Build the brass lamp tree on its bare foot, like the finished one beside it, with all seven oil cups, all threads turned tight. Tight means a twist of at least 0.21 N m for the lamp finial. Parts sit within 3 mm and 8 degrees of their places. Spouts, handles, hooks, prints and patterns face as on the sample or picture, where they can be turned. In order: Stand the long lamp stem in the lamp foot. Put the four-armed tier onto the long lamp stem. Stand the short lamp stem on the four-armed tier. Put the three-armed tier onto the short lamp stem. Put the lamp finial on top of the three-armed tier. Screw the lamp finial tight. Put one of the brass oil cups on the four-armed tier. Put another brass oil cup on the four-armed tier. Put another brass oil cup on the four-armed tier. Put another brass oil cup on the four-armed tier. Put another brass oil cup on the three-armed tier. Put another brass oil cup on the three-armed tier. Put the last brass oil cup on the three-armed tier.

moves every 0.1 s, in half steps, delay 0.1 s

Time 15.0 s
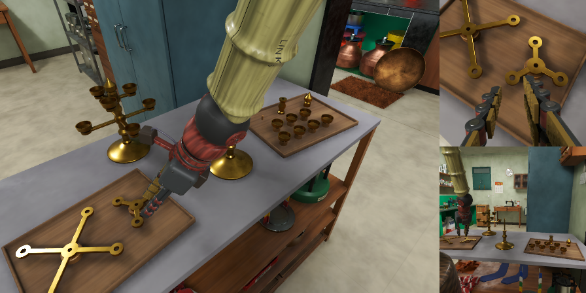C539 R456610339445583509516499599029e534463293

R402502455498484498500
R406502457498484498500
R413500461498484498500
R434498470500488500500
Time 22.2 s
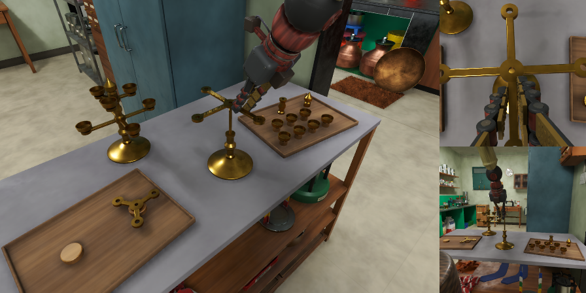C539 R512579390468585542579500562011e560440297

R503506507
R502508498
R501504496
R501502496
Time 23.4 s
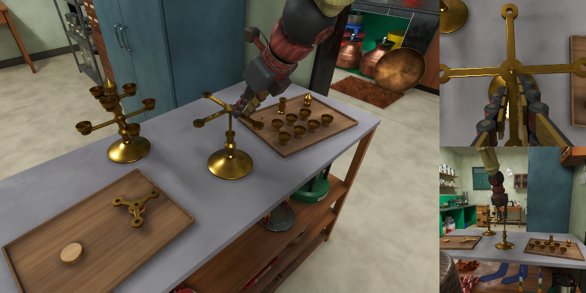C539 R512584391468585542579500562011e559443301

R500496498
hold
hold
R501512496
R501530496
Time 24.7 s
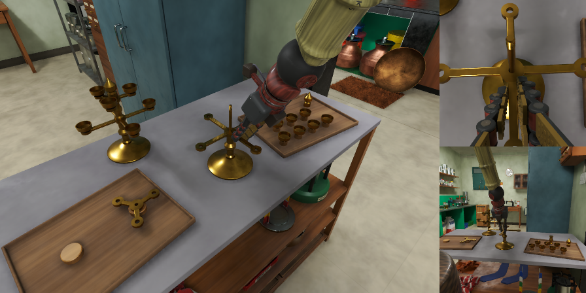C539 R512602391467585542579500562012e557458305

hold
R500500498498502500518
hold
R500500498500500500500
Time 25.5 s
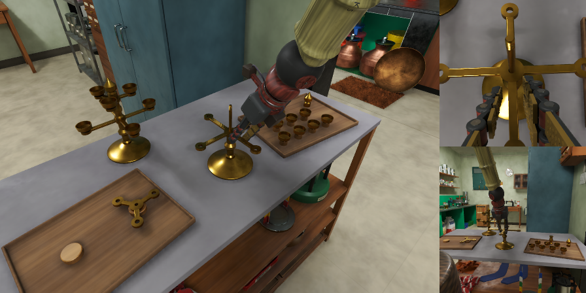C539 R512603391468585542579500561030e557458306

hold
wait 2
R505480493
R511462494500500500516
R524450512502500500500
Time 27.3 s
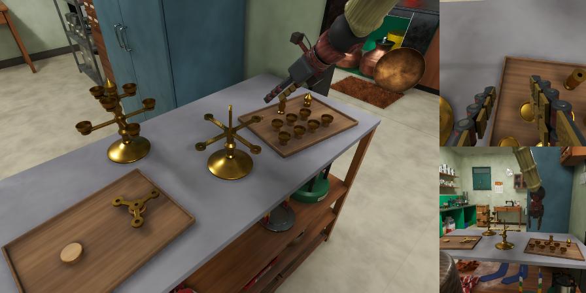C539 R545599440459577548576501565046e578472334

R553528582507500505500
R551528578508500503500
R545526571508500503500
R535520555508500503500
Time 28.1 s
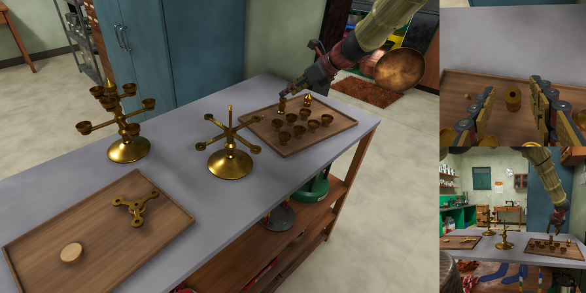C539 R561609465455572552576500565046e588492347

hold
hold
hold
hold
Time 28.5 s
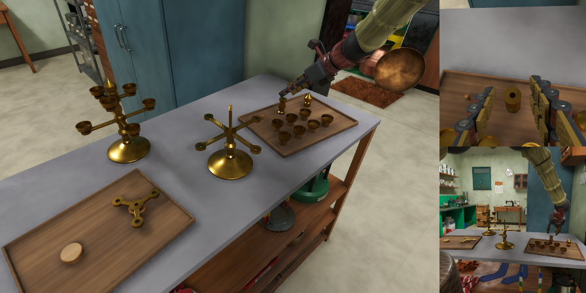C539 R561609465454572552576500566046e588492347

hold
R497494495
hold
hold
R501496496
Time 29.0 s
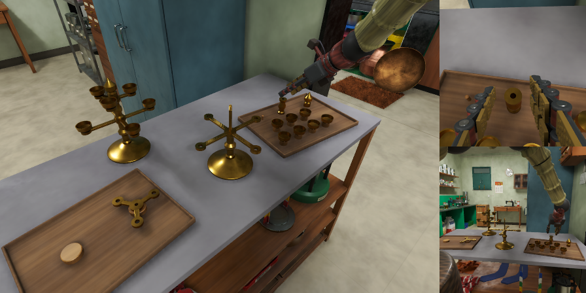C539 R561609465455572552576500565046e588492347

hold
R498506498
R496522499
R493542503
R491558505
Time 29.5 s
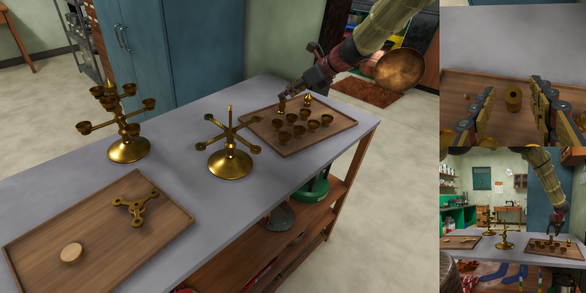C539 R560614465454572552575500566046e587496348

R491556507
R493544503
R496524499502500500460
R498508498502500500460
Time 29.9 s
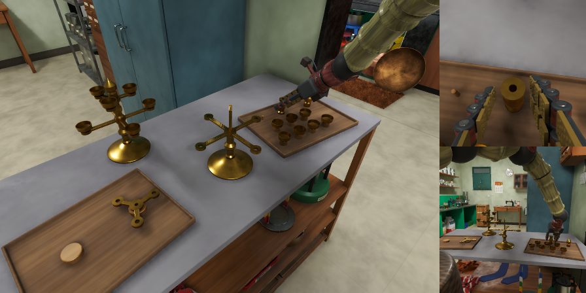C539 R559625467454572552575500566046e587505351

R501500496500500500460
hold
hold
hold
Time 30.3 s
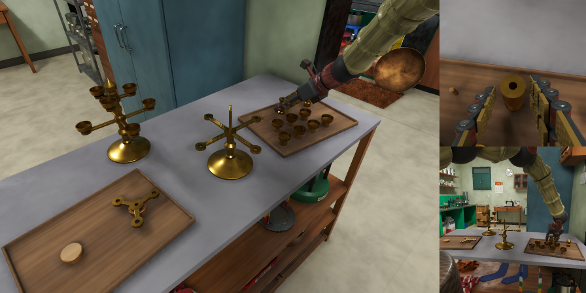C539 R559625467454572552575500566039e587505352

R499494496500500500461
hold
hold
hold
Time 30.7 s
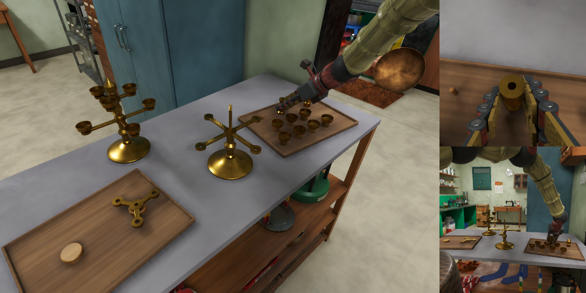C539 R559625467454572552575500566026e587505351

hold
hold
R501478496
R499458496
R497434493
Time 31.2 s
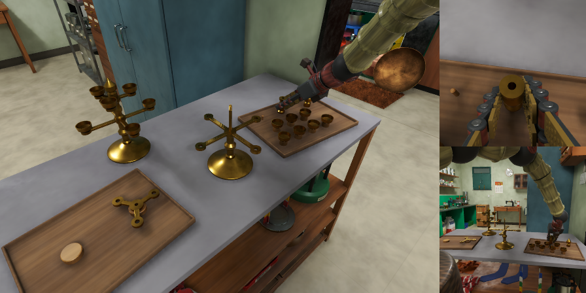C539 R559623467454572552575500566026e587504351

R492422486
R474424465500496500500
R453436443500494500500
R441444429500492500500
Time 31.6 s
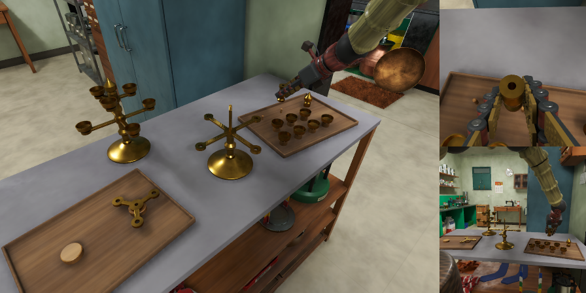C539 R553607460453572552574500567026e584488344

R440446427500490500500
R440446427500490500500
R440448427498490500500
R440446425498490500500
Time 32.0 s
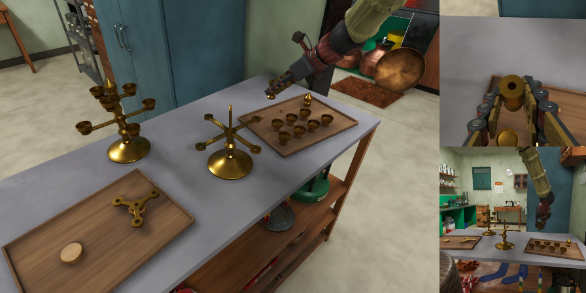C539 R541596445451572549570499571026e578474335

R440446425500490502500
R438448424500490502500
R438448424498490500500
R440446427498490500500
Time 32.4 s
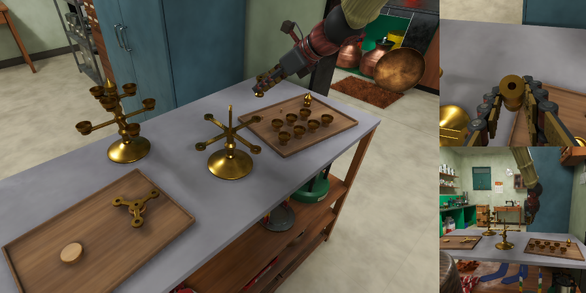C539 R528586429448572545565500576026e572462323

R440446427500490500500
R438448426500490502500
R440448427500490502500
R441454429500490500500
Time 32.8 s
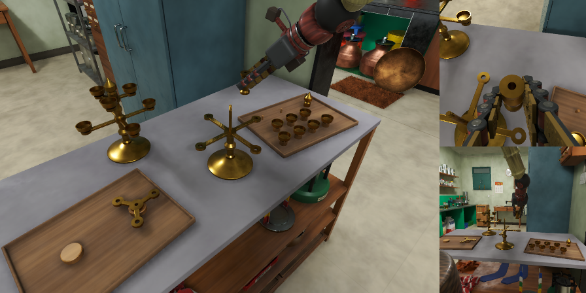C539 R515575414445572542560500580026e568452311

R445466432500490500500
R457486446
R472502463498496502500
R485506481
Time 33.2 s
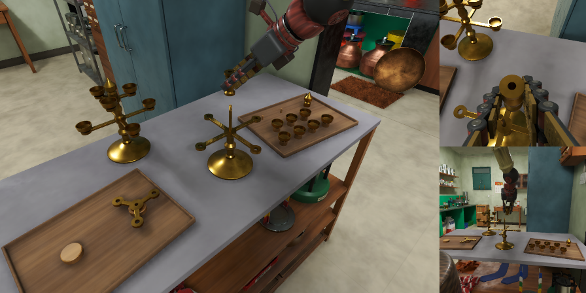C539 R506572403443572539557500582026e565448304

R497502493500498500500
hold
hold
hold
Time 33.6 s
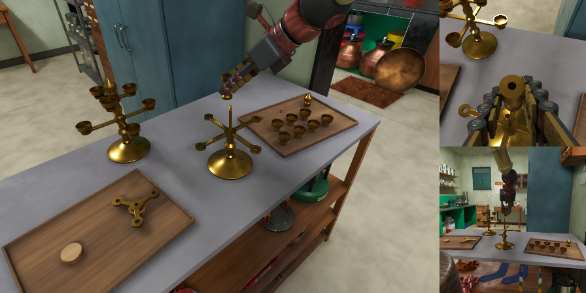C539 R505572402443572539556500583026e565448304

hold
R505498485
R511504473
R511508473500500500500
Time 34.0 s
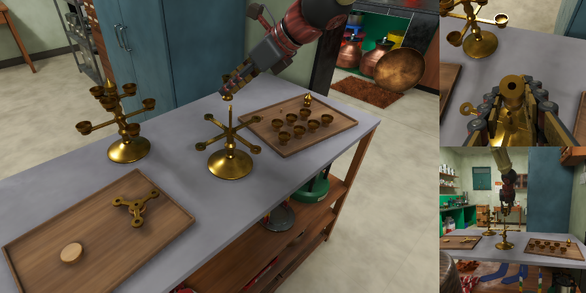C539 R506573400443572539556500583026e566447302

R507510481
R503512492
R501512496
hold
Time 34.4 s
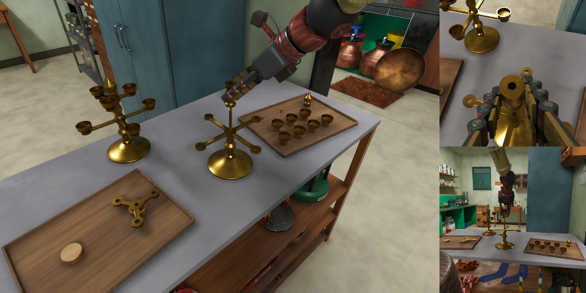C539 R507576398443572539556500583026e566448302

hold
hold
hold
R500504498
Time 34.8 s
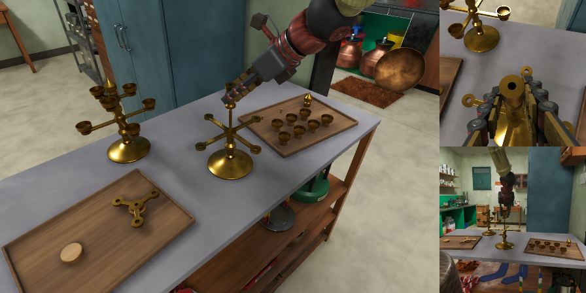C539 R507576398443572539556500583026e566448303

R500512498
R500514498
R501510496
R501504496
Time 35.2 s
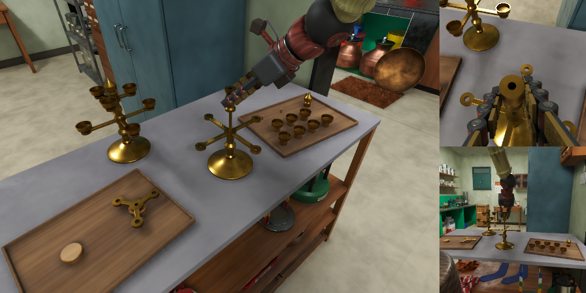C539 R507580398443572538556500583026e565450305

hold
hold
hold
R501510496
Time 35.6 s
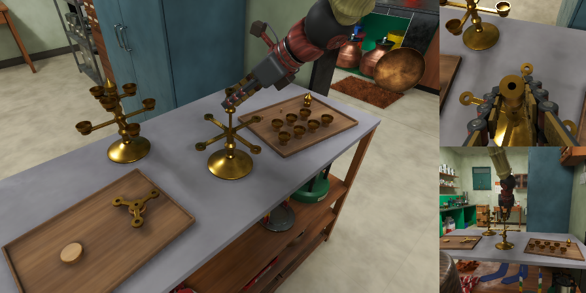C539 R507580398443572539556500583026e565450305

R501526496
R500544498
R498552498
R499546496
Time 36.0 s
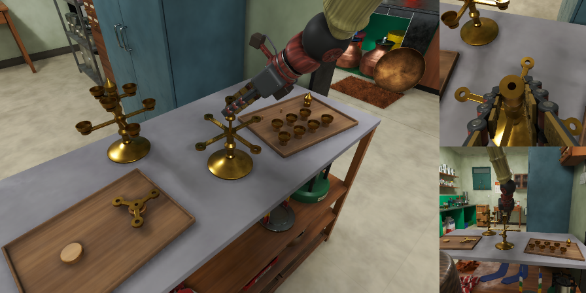C539 R507589398443572538556500583026e564456309

R501534496
R501524496
R501518496
hold
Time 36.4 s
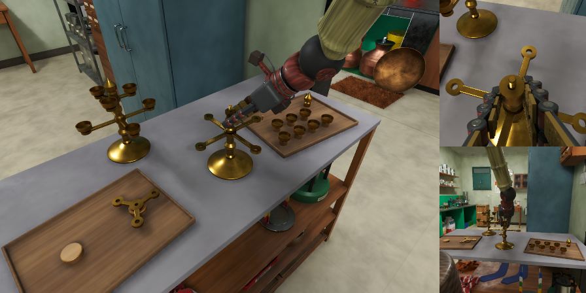C539 R507596398443572538556500583026e563460312

R501498496
hold
hold
R499498496500500500520
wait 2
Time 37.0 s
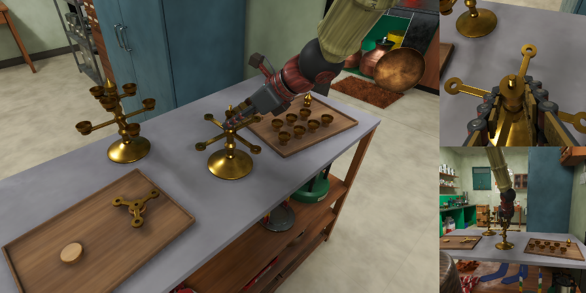C539 R507596398443572539556500583026e563460312

hold
hold
R500496498
hold
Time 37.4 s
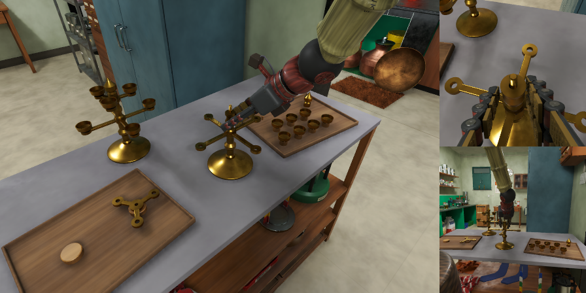C539 R507596398443572539556500583044e563460312

hold
hold
hold
R512482490
R524466480500498500540
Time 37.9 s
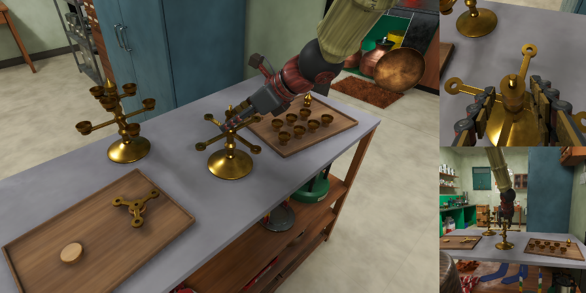C539 R507596398443572538556500583046e564459312

R540452458500496498540
R543452436499490496540
R523472415498482489540
R490498403496472485540
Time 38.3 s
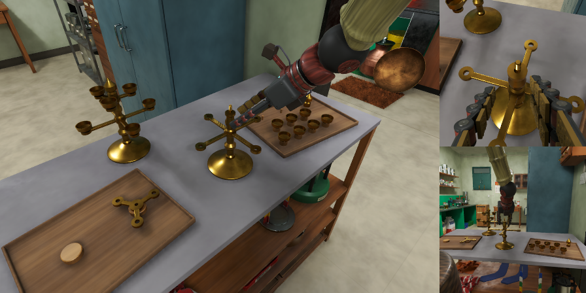C539 R514588390442573537553499585046e568452304

R448514414497468483540
R417516431496470485540
R401518438496470485535
R401518440496470485500
